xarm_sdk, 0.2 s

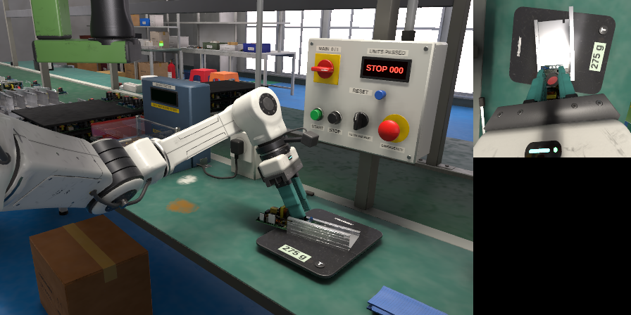R 703 497 58, 41 -22 -89, -45 -89 1, 26. Camera 576 -238 415, 0 95 -32, 100 1 1
arm.set_servo_cartesian([703.3, 497.4, 58.0, 179.0, -27.6, -26.1])
arm.set_gripper_position(234)

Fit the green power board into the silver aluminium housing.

arm.set_servo_cartesian([712.3, 492.3, 56.6, 179.0, -27.6, -26.5])
arm.set_gripper_position(225)
